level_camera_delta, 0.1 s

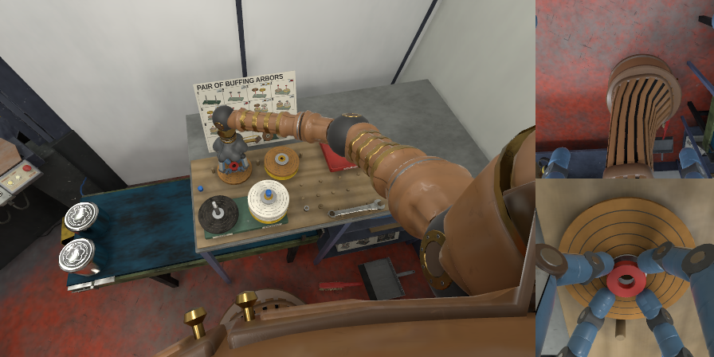R -141 935 600, 0 100 0, -55 0 -84, 39, tips 0 -28 179, 31 0 179, 0 30 179, -28 0 179. L -615 629 -328, 0 100 0, -79 0 61, 195, tips 0 110 179, 110 0 179, 0 -110 179, -110 0 179. Base. Head -17 60. Camera 988, 0 87 49, 100 0 0

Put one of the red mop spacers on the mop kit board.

R500479500500500500508t500494500i506500500m500505500r494500500 L500500500 B500500500
